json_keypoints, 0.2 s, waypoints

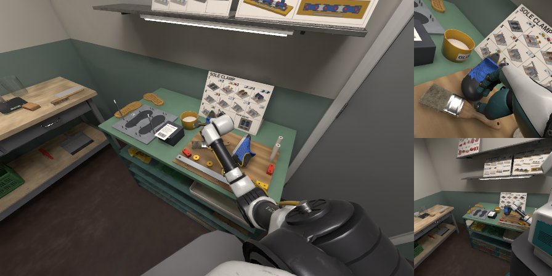R 569 -365 96, 18 4 -98, 87 -47 14, 17, tips 15 32 125, 24 63 126, 6 64 125, -10 40 66, -21 39 59. Base. Head -30 45. Camera 65 -45 670, 61 -35 -71, -50 -87 0
{"arm": {"points": [547.1, -369.7, 213.4, 553.4, -356.2, 92.9, 585.1, -373.4, 98.2], "thumb": [15.1, 31.6, 124.8], "index": [23.6, 62.6, 125.8], "middle": [6.2, 63.7, 125.2], "ring": [-10.0, 40.2, 65.9], "little": [-21.2, 38.7, 59.2]}, "base": [0.0, 0.0, 0.000], "head": [-0.524, 0.785]}

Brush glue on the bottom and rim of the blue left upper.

{"arm": {"points": [542.7, -392.9, 216.8, 527.1, -376.0, 95.3, 580.6, -403.4, 99.5], "thumb": [15.1, 18.8, 124.4], "index": [23.6, 74.6, 125.8], "middle": [6.1, 74.9, 125.3], "ring": [-10.0, 40.2, 66.1], "little": [-21.0, 38.8, 59.2]}, "base": [-0.1, -0.1, 0.000], "head": [-0.522, 0.784]}
